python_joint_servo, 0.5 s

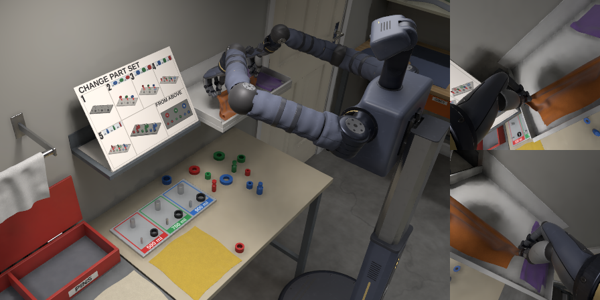R joints 79 25 -60 91 50 -97 54, 620 -97 475, -6 0 -100, 100 -3 -6, 0, tips 15 40 125, 22 50 126, 3 47 125, -13 47 122, -27 48 109. L joints 109 31 -104 86 81 -66 54, 639 118 477, -8 0 -100, -99 8 8, 0, tips 13 -51 123, 21 -47 125, 3 -50 127, -13 -47 122, -28 -49 109. Torso joints 900. Base. Camera -308 1377 1431, 46 -64 -62, -79 -61 4
right.servo_j([1.375, 0.432, -1.050, 1.581, 0.869, -1.689, 0.946])
right.gripper.move(0.000)
right.move_thumb(0.015, 0.040, 0.125)
right.move_index(0.022, 0.050, 0.126)
right.move_middle(0.003, 0.047, 0.125)
right.move_ring(-0.013, 0.047, 0.122)
right.move_little(-0.027, 0.048, 0.109)
left.servo_j([1.897, 0.533, -1.814, 1.493, 1.412, -1.159, 0.943])
left.gripper.move(0.000)
left.move_thumb(0.013, -0.051, 0.123)
left.move_index(0.021, -0.047, 0.125)
left.move_middle(0.003, -0.050, 0.127)
left.move_ring(-0.013, -0.047, 0.122)
left.move_little(-0.028, -0.049, 0.109)
torso.move(0.900)
base.move(0.000, 0.000, 0.000)

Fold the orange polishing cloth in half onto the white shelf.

right.servo_j([1.375, 0.365, -1.056, 1.363, 0.905, -1.646, 0.841])
right.move_thumb(0.021, 0.081, 0.101)
right.move_index(0.018, 0.026, 0.112)
right.move_middle(0.006, 0.036, 0.118)
right.move_little(-0.027, 0.049, 0.109)
left.servo_j([1.818, 0.445, -1.802, 1.287, 1.476, -1.163, 0.807])
left.move_thumb(0.020, -0.085, 0.102)
left.move_index(0.018, -0.026, 0.113)
left.move_middle(0.006, -0.036, 0.119)
